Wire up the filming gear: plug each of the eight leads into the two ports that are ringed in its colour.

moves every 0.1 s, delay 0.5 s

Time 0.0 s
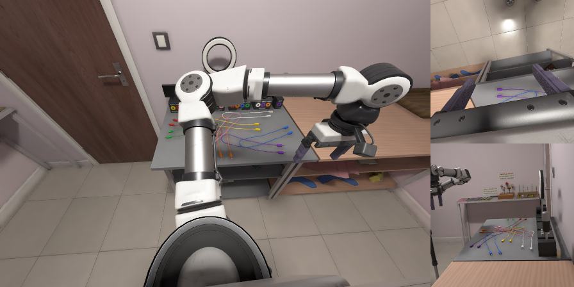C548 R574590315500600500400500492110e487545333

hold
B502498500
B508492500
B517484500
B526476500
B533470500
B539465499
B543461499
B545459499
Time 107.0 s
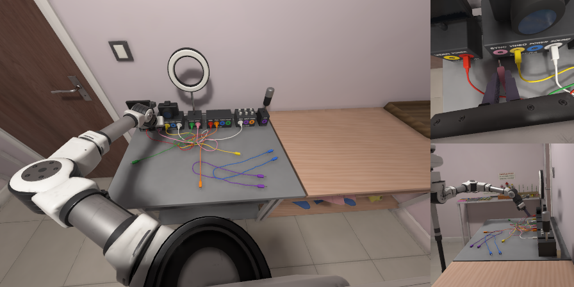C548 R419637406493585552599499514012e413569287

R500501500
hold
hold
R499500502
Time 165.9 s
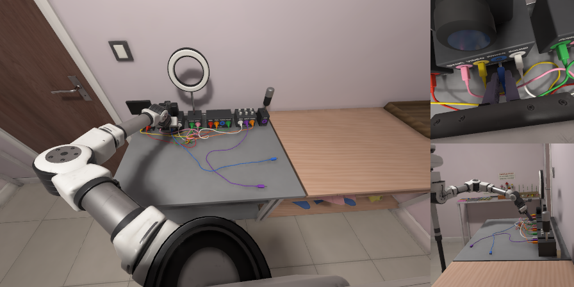C548 R436641411498585553600499505012e418567295

R500501505
R499501506
R499500508
R500500510
R500501512
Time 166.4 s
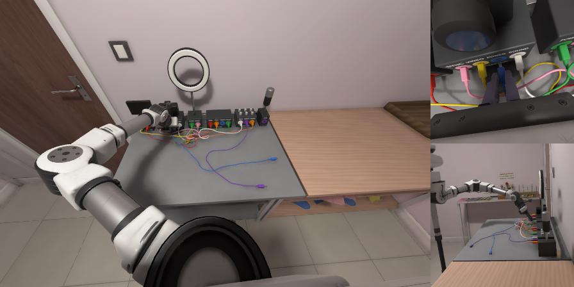C548 R436641412498585553600499505012e418567295

R500501512
R500502510
hold
hold
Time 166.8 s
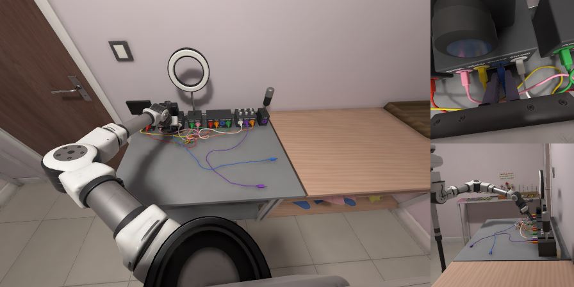C547 R436642414498585553600499505012e419569298

R500501504
R501500499
hold
R501500499
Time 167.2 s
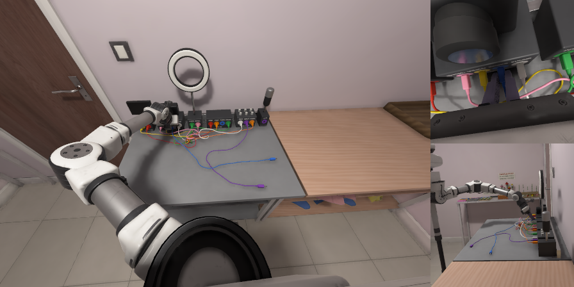C547 R436642416498585552600499505012e420569300

R501500499500500500500
hold
hold
R501500499500500500511
hold
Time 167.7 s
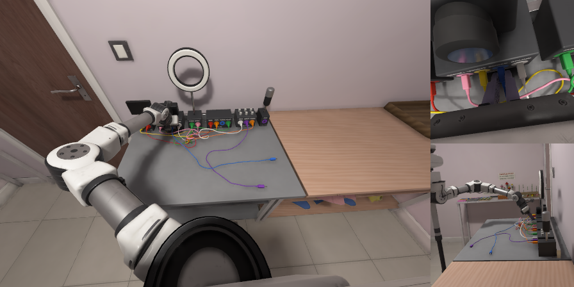C548 R436642415498585553600500505012e420569298

hold
hold
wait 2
R501499499
R504493493
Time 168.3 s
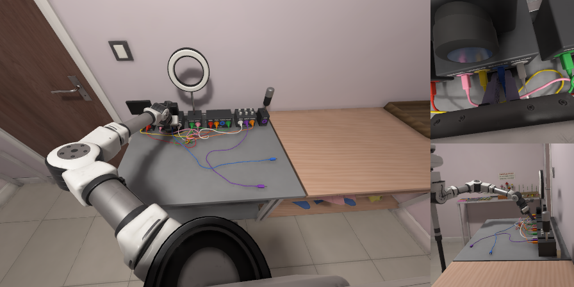C548 R436642415497584553600500506014e420569298

R510486485500502500500
R524482477500507500503
R539482472500513500500
R550486471500517500500
R554489472500519499500
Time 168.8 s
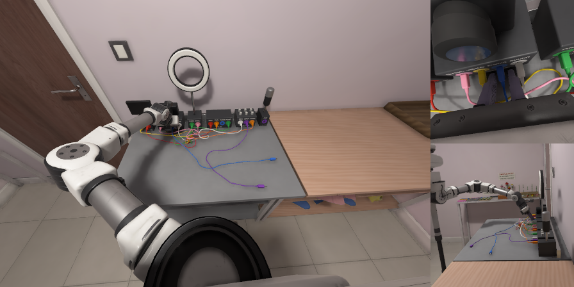C548 R437641414497585553600500505023e419568298

R556493474499520499500
R557495476499520500500
R558497477500520500500
R558498477500519499500
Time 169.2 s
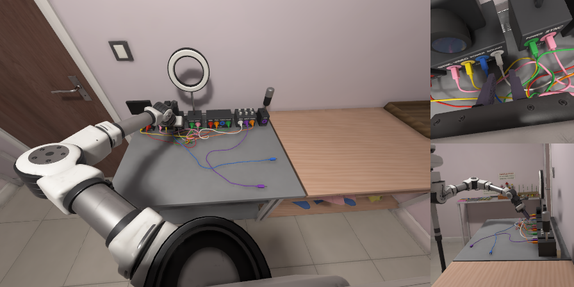C548 R448635405504584554600500493026e416563292

R559499477500519499500
R559499478499519500500
R559501479499519500500
R558502479500519500500
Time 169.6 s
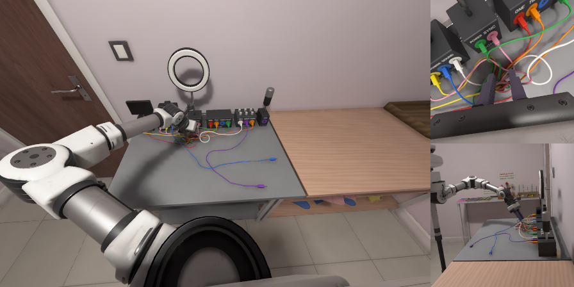C548 R473632392520585550593500463026e415559289

R558502479500519500500
R558502480500519500500
R559504480500519499500
R558505481500519499500
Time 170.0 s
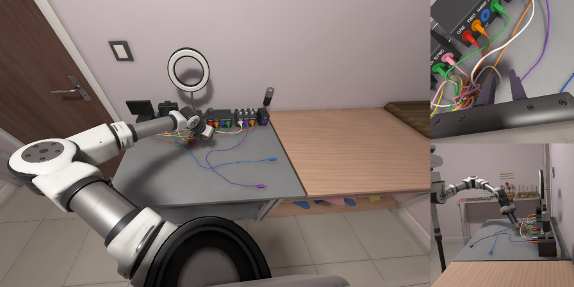C548 R494631384531585543582500443026e417560292

R558505481500519500500
R558506481500519500500
R558508481499519500500
R556509483499518500500
